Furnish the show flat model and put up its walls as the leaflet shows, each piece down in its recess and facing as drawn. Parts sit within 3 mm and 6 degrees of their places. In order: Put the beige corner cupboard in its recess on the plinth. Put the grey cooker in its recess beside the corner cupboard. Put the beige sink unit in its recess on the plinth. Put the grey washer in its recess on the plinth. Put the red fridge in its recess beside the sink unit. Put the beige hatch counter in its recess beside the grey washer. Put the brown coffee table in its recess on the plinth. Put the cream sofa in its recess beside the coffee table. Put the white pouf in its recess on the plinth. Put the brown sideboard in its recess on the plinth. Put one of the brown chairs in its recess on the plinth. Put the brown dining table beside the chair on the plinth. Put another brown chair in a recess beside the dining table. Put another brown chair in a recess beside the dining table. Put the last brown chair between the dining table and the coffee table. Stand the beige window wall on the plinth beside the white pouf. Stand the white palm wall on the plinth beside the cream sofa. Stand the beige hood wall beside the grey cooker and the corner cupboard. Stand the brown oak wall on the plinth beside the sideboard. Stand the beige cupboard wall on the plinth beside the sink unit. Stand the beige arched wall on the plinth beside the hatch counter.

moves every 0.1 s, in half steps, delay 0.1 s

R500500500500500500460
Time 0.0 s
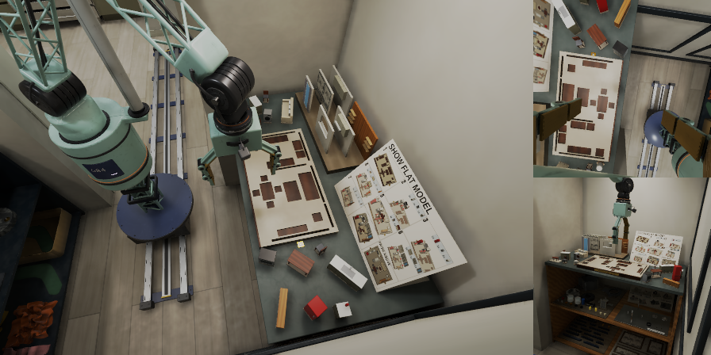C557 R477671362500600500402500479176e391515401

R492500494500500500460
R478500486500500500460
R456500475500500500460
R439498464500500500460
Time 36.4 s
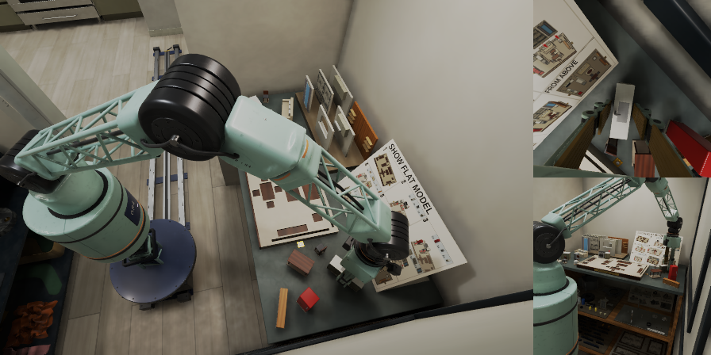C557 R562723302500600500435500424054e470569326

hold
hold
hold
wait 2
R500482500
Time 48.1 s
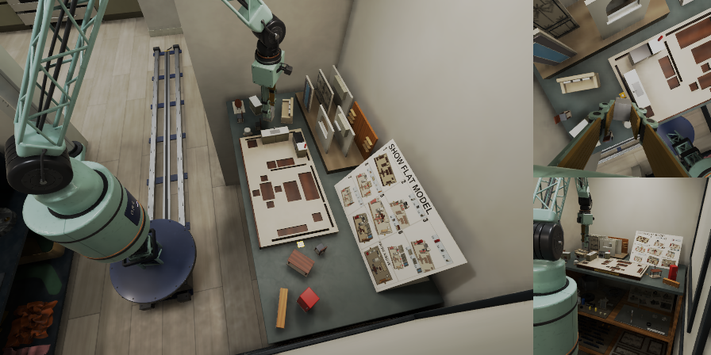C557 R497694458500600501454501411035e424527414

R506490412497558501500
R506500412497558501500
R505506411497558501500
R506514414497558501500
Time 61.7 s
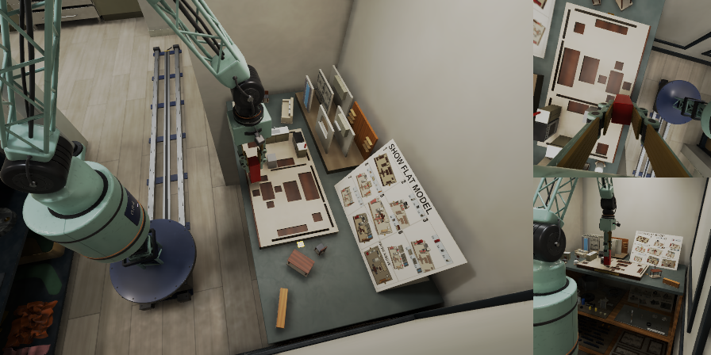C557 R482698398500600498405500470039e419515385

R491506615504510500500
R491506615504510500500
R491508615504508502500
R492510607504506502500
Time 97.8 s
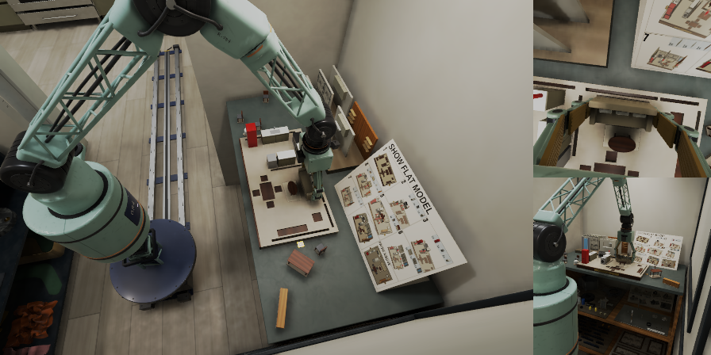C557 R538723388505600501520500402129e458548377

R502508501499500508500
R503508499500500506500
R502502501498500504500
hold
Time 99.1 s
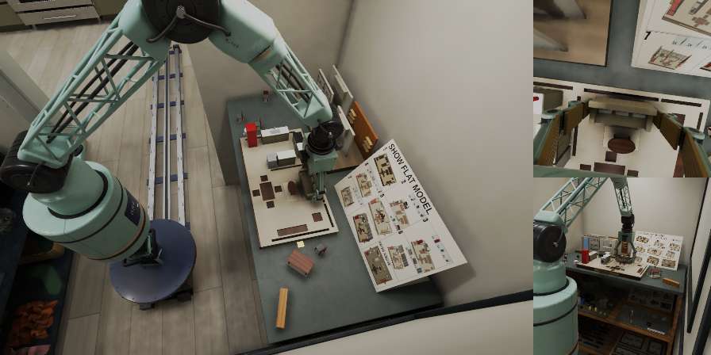C557 R539724388500600500520500402138e461552378

hold
R499484502
R499466502
R497440501
R497426501
R493406506
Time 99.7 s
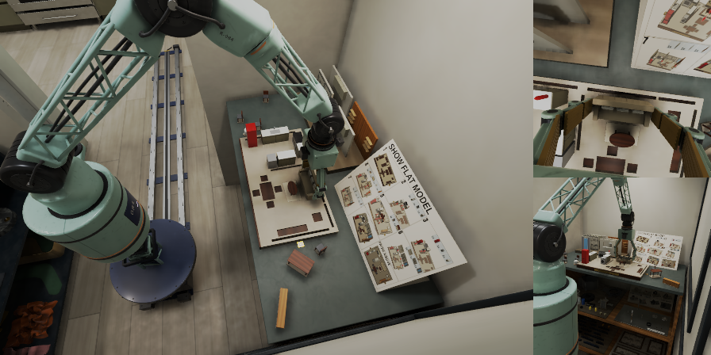C557 R539716389501600500520500402139e456545377

R491394511500504500460
R482392523499514502460
R468402534501524503460
R454432552501540503500
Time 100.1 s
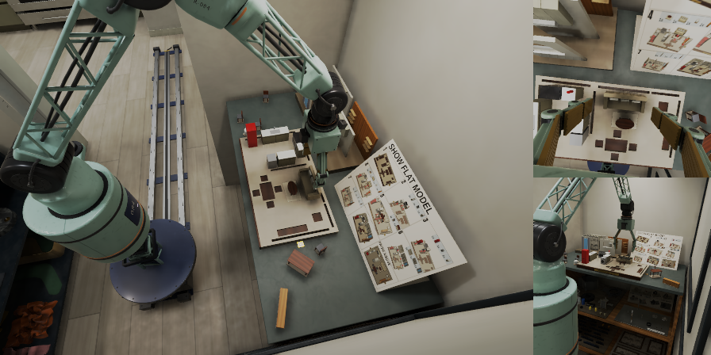C557 R537697391501600500516500401138e447536378

R440464566501550503460
R434488574500556504460
R432496576500558504460
R434496576501558503460
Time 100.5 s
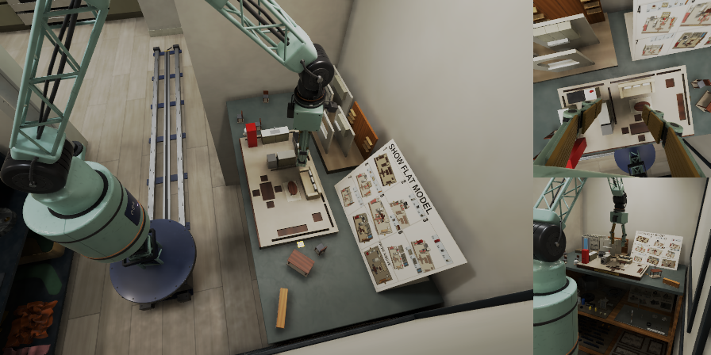C557 R524688405501600500478500402089e434526385

R434496576501556503464
R432496574501556503500
R432498574501556503500
R432496574503558503500
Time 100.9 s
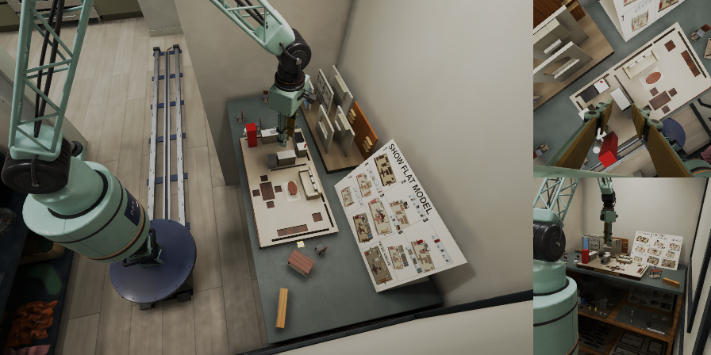C557 R512687418501600499445500416047e428522392

R432494574503558503500
R434496574503556503500
R434496574501556503500
R434496574502556501500
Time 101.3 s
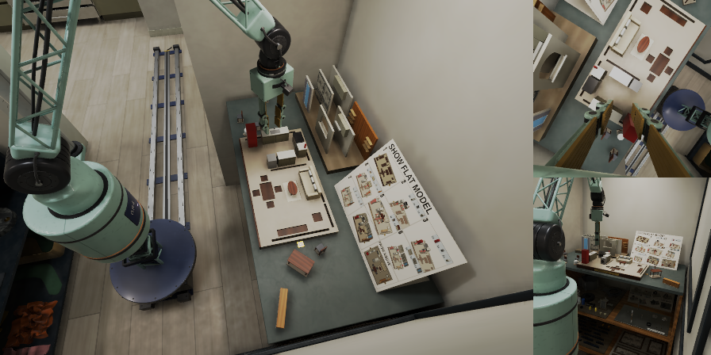C557 R496686435501600499414500450047e418518402

R434496574504558502500
R432496574503558503500
R435500573503556503500
R438526570503550503500
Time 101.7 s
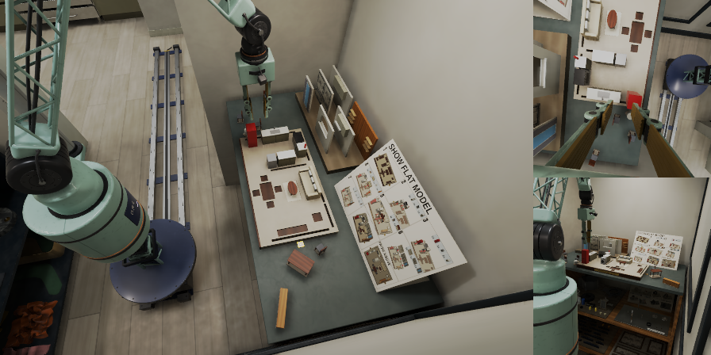C557 R483685450501600499401501489047e410516409

R446554562504540502500
R462586545503526503500
R476600527501512503500
R488602512
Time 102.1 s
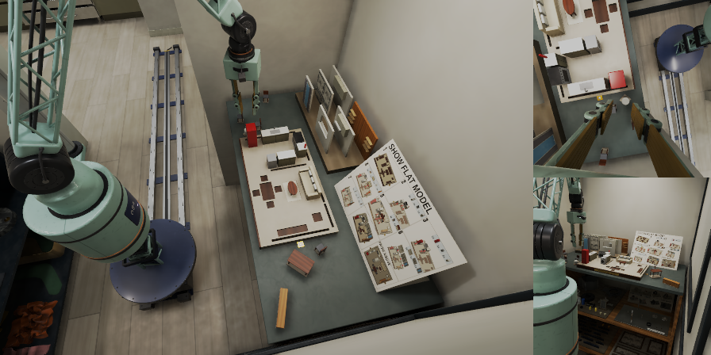C557 R473697462500600499401500515047e414523420

R493592506
R497570501
R500552500
R500534500
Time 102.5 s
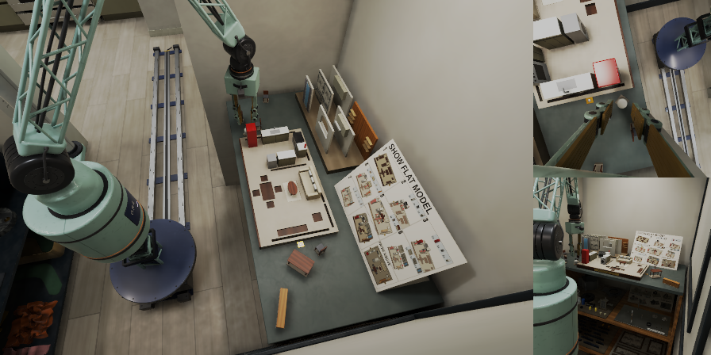C557 R472714463499600499401500515047e421531426

R501524498503500499500
R501516498
R500508500
hold
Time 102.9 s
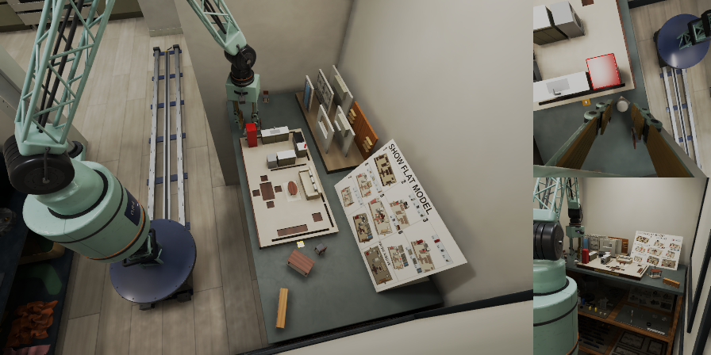C557 R472719463500600500401500515047e423533427

R500502500
hold
hold
hold
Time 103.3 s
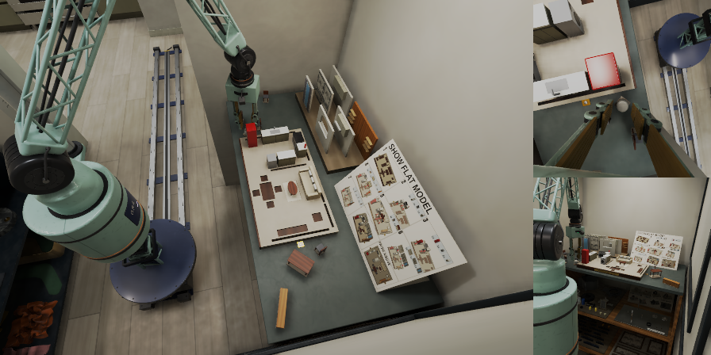C557 R472719463500600500401500515047e423533427

R499516502
R499532502
R499540502
R498532499
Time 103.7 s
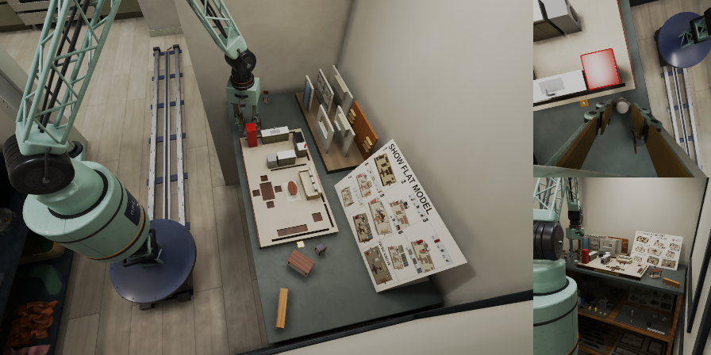C557 R471725463499600500401500515047e426537429

R500520500
R500514500
hold
hold
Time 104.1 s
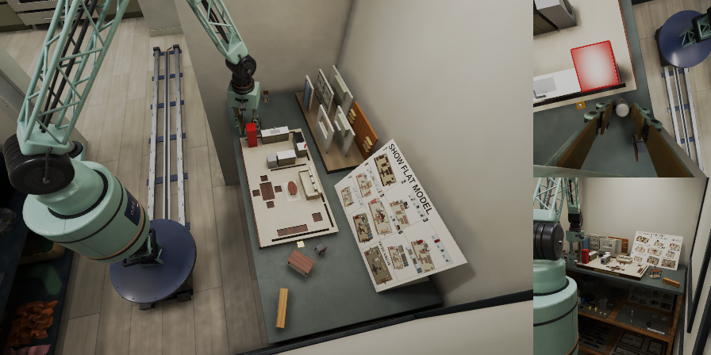C557 R471728463500600500401500515047e428539431

hold
R500500500500498500474
hold
hold
hold
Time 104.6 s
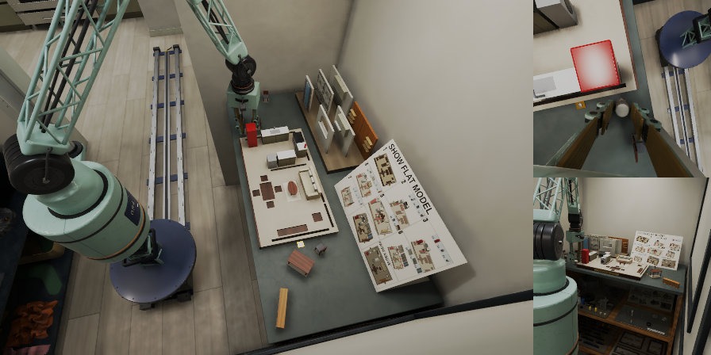C557 R471728463500600500401500514032e428539431

hold
hold
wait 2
R500482500
R500462500
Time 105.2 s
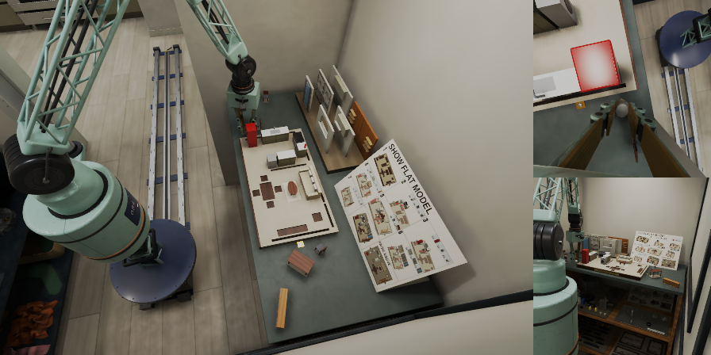C557 R472727463500600500401500514029e427538430

R499436497
R501420498
R502400494
R505390493
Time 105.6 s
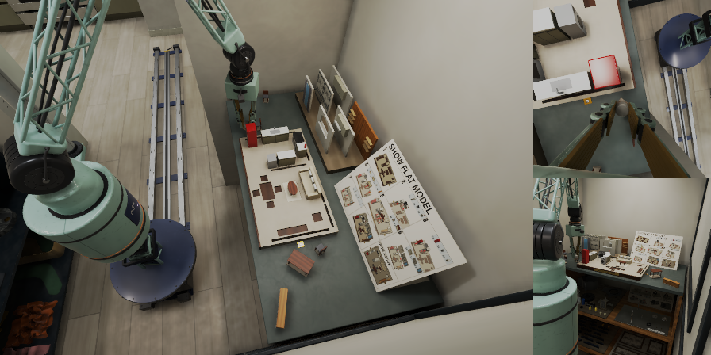C557 R471714463501600500401501514029e422531426

R510386487499502502500
R515388480499504502500
R528408460499508502500
R541438437497512501500
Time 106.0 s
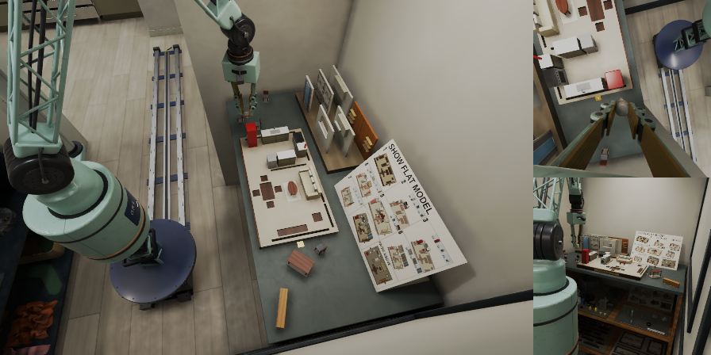C557 R474689458501600501401501517029e409517413

R556480417499516502500
R563510407497518501500
R565528401497520501500
R563530401496520498500
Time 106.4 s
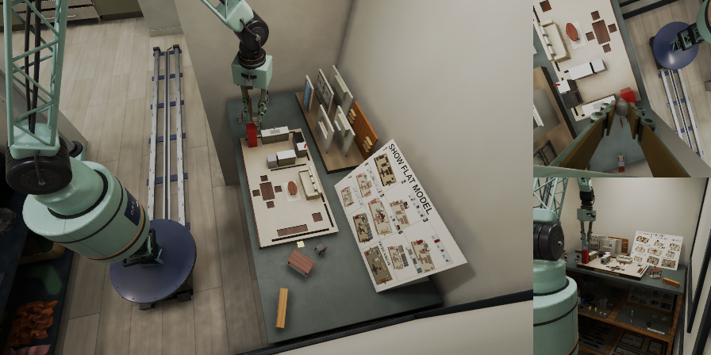C557 R486688440499600501404498529029e416517403

R562526402497520497500
R562526402497520497500
R564528403496520498500
R565528401496520498500
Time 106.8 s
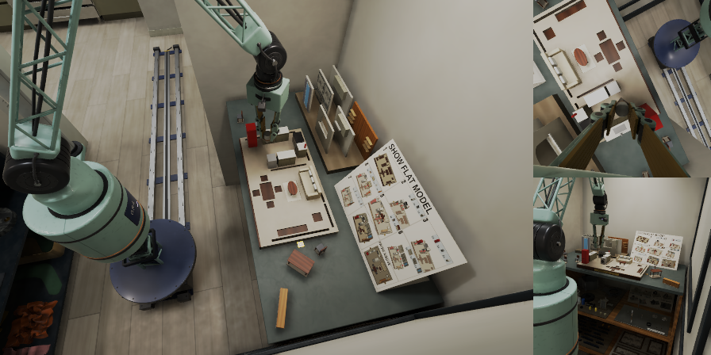C557 R497693423499600501408498540029e423520395

R564528403497520497500
R562528402497520497500
R562526402497520497500
R565528401497520497500
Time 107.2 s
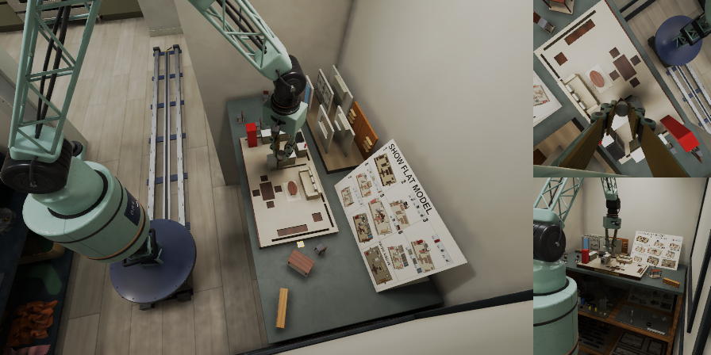C557 R512699401498600501416498554029e436527383

R565526401497520497500
R562528402496520498500
R564528403496520498500
R565528401497520497500
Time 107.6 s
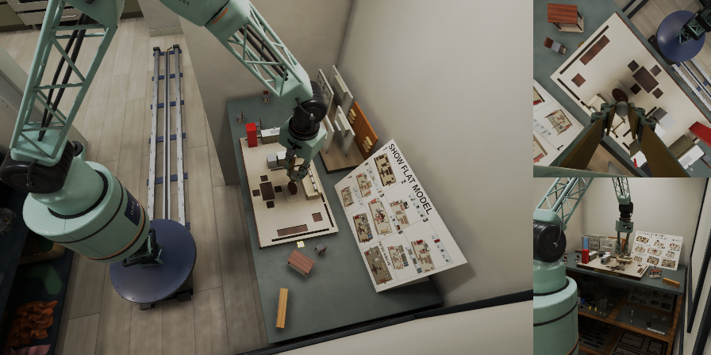C557 R523704383498600501423498564029e443532374

R565528401497518497500
R562530402497514497500
R558532412495510496500
R549534423495508496500
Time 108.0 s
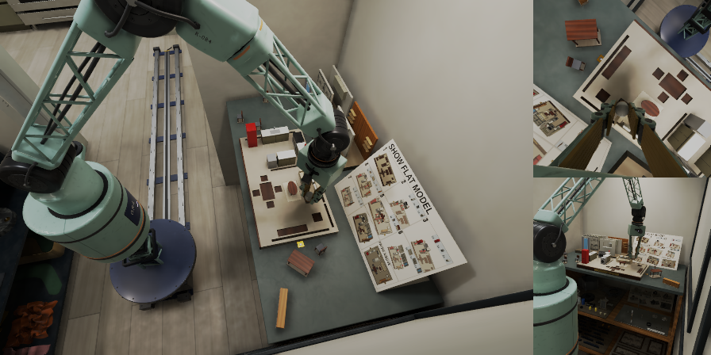C557 R537710362498600501432497573029e455543360

R536536446
R523538466
R511534485
R507524494
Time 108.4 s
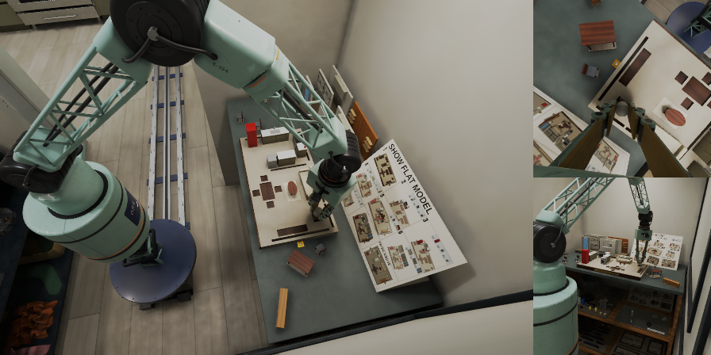C557 R542717353499600500433499574029e460549356

R503514499
R500510500
hold
R500502500
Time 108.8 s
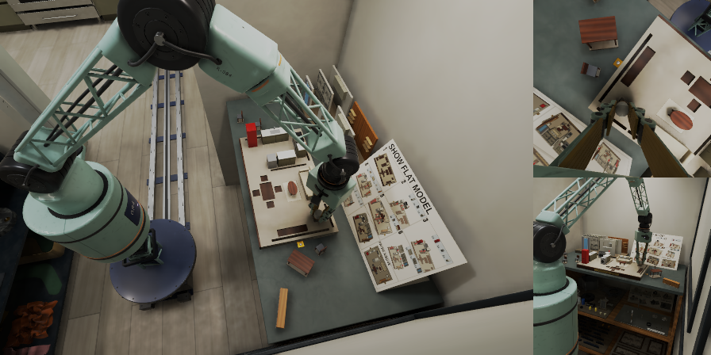C557 R543719353500600500433500574029e461550356

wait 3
R500502500
R501504503502500501500
R501508503
R501508503
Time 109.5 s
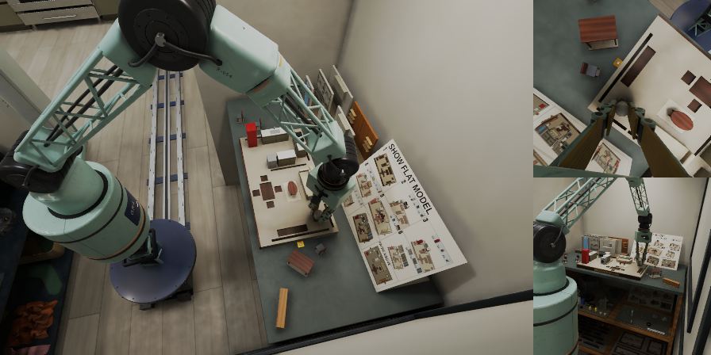C557 R543720353499600500433500574029e461551356

R500508500
R500506500
R500508500
R500508500
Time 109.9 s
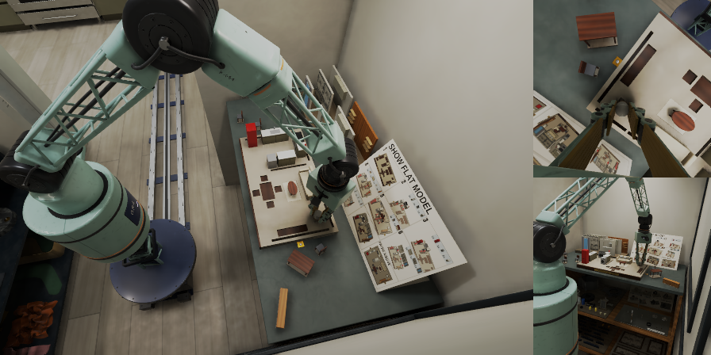C557 R543722353499600500433499574029e462551356

R500506500
hold
hold
R500502500500500500510
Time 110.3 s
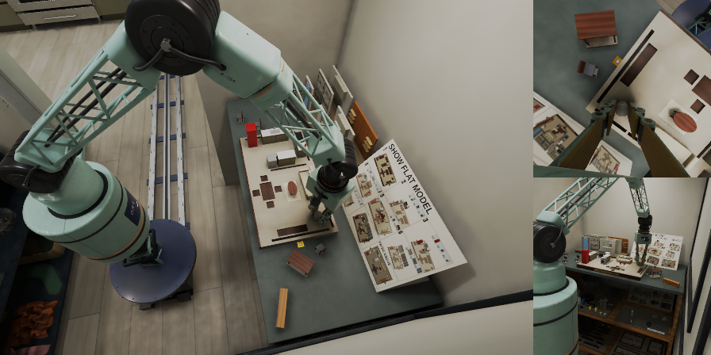C557 R543723354499600500433499574029e462552356

hold
hold
hold
hold
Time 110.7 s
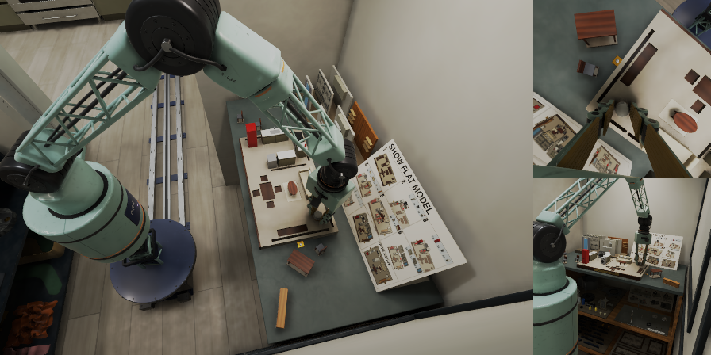C557 R543723354499600500433499574040e463552356

hold
R500484500
R499466497
R494446484
R485442468500498500500
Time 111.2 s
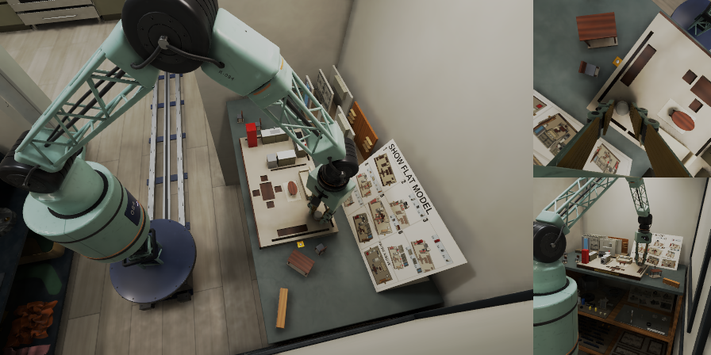C557 R543718353500600500433500574040e459548355

R472456438499490502500
R462476415499482502500
R456498402500474500500
R454504398500470500500
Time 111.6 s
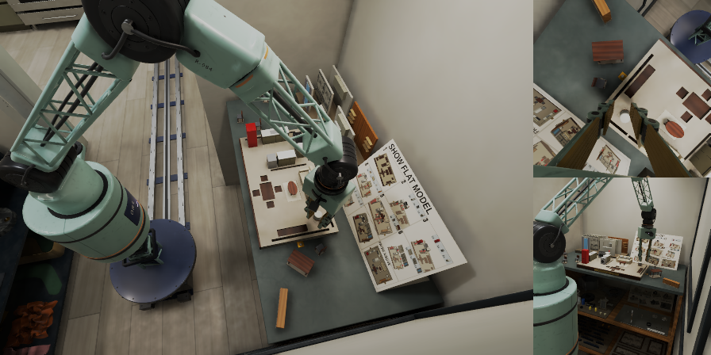C557 R537711340500600500427500568040e453542346

R452506398499468502500
R454510396499468502500
R454508396499468502500
R454506398497470501500
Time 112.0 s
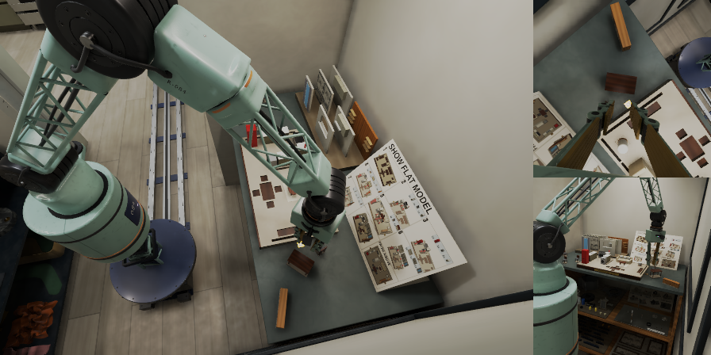C557 R527712319500600501413500550040e449540333

R454508398497470501500
R453508400497468501500
R455508399497468501500
R456508402497472501500
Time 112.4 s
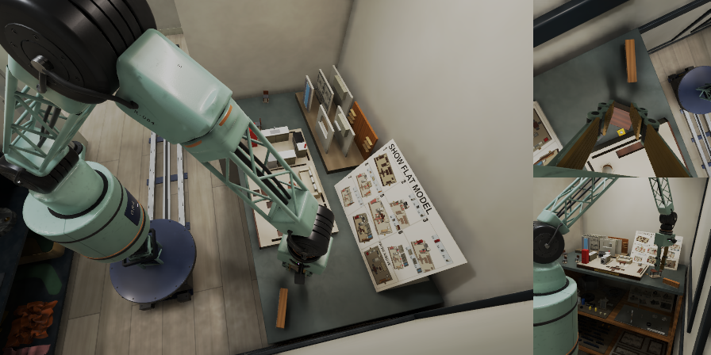C557 R519714300501600501405500532040e446539323

R459508411497478501500
R464510424497484501500
R474510444
R481512457497498503500
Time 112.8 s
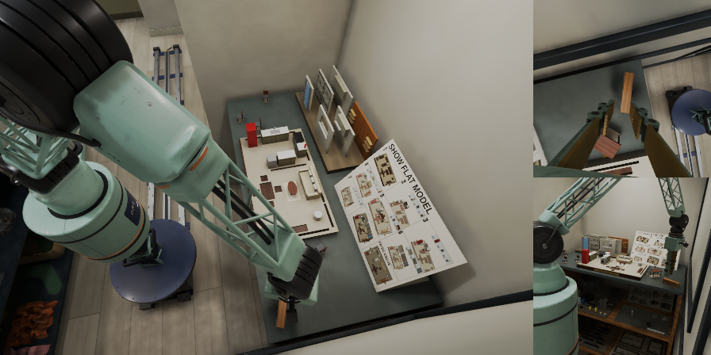C557 R511715282501600502401501515040e441539312

R489512474
R495512487
R498512495
R498510499
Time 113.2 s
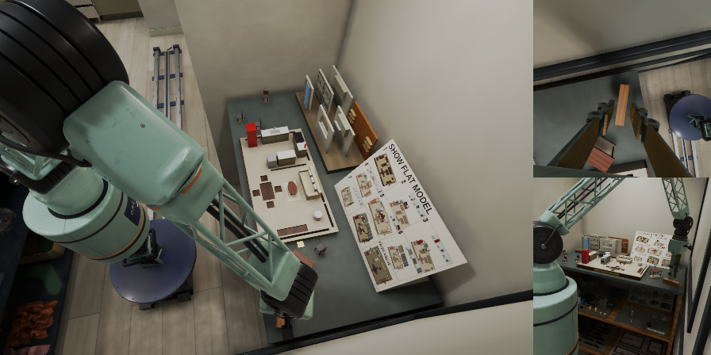C557 R508718276500600501401500514040e442541307

R500506500498500499500
R500502500
hold
hold
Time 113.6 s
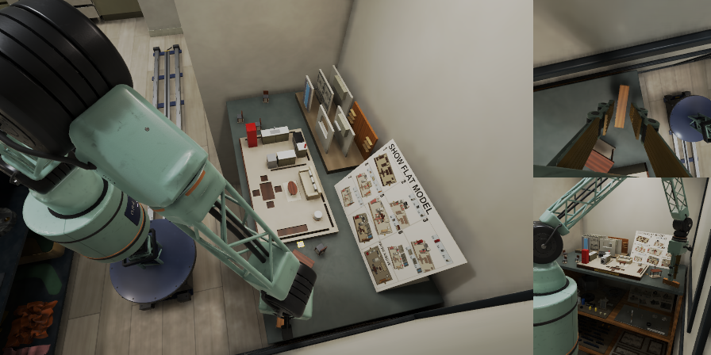C557 R508719276500600500401500514040e442542307

hold
R502518501
R501536503
R501544503
R499534502
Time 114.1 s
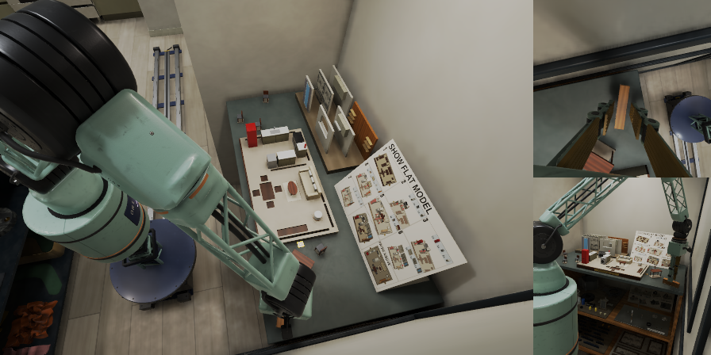C557 R508724276500600500401500514040e445545306

R500520500
R502514501
hold
R500500500
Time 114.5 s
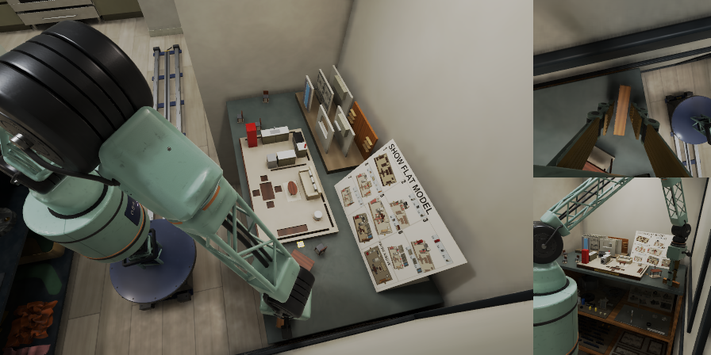C557 R508728276500600500401500514040e446547306

R500500500500500500474
hold
hold
hold
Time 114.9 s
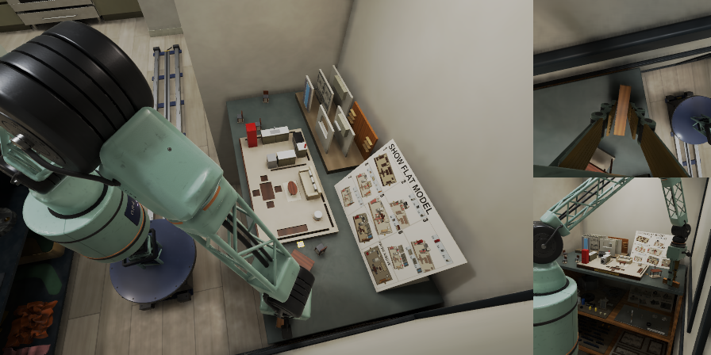C557 R508728276500600500401500514023e446547306

hold
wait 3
R500484500
R500466504
R502446516
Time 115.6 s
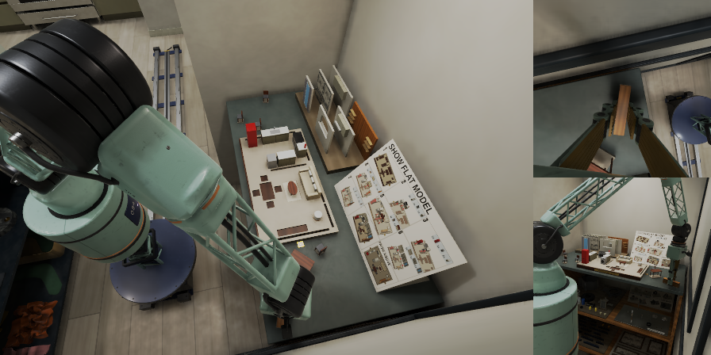C557 R508725276500600500401500514023e445545307

R505438530500502500500
R510438554499514502500
R512448574499530502500
R516466582499544502500
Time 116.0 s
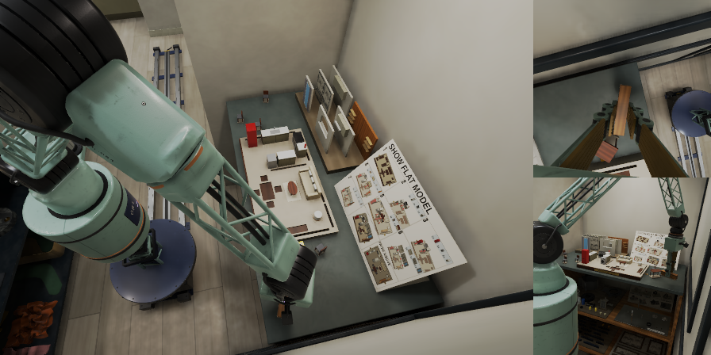C557 R510713286501600499403501524023e440537316

R514480580501552503500
R513490579502554501500
R513498579502556501500
R513500579502556501500
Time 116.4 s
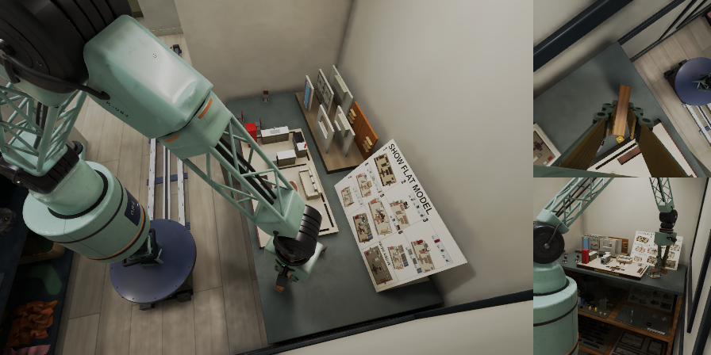C557 R512710301499600498416501554023e441534324

R514502580502556501500
R514506580502556501500
R513508579502556501500
R513510577502554501500
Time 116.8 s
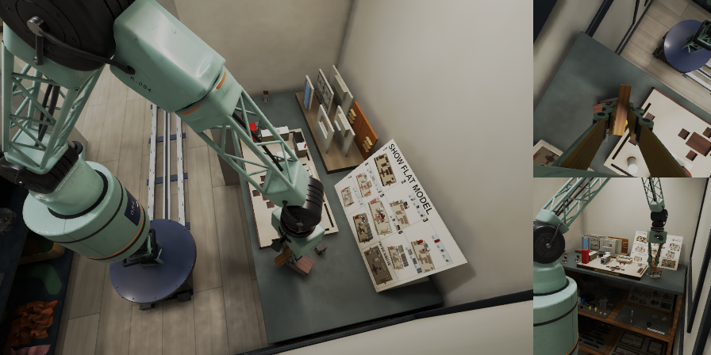C557 R515711319498600498449501586023e444535336

R513510577502552501500
R512514574503542499500
R513518568503530499500
R510520554503516499500
